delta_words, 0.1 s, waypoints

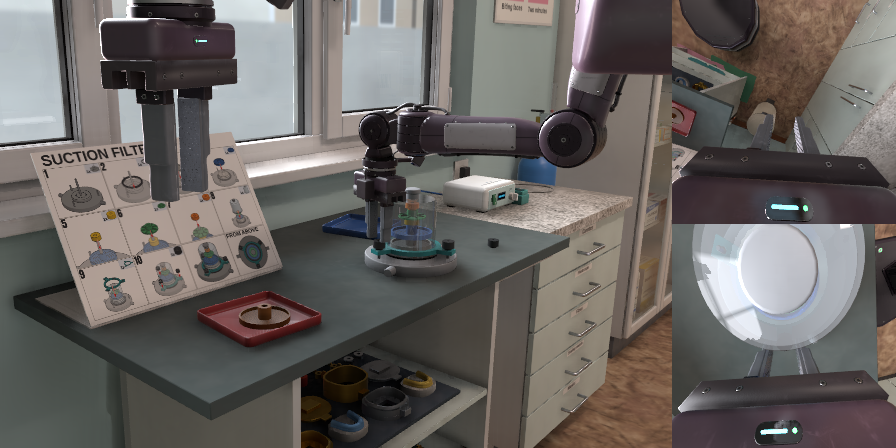R 88 360 1319, 1 100 0, 56 -1 -83, 32. L -122 103 533, 0 100 0, -37 0 -93, 30. Base. Camera 438, 0 25 97, 100 -1 0

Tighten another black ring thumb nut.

R right 2 down 7 away 1 ccw 20 L right 0 tipaway 0 B500501500
